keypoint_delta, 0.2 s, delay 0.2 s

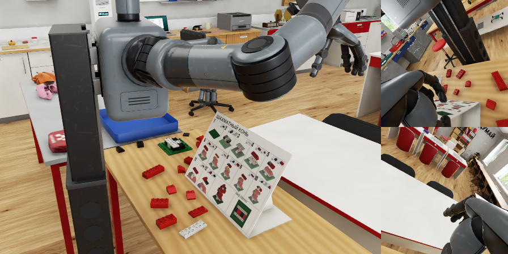R 382 227 888, 1 100 0, 95 -1 30, 96, tips 17 -13 122, 29 106 123, 6 107 125, -18 107 121. L 70 476 1290, -1 100 -1, 37 1 93, 11, tips 17 -27 107, 26 -66 109, 6 -44 75, -13 -40 66. Base. Camera 760, 0 40 91, 100 0 0

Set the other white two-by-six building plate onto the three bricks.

R500500500500500501500500501 L561463402494499497508500503t499499499i500500499m500500500r500500500 B500500500
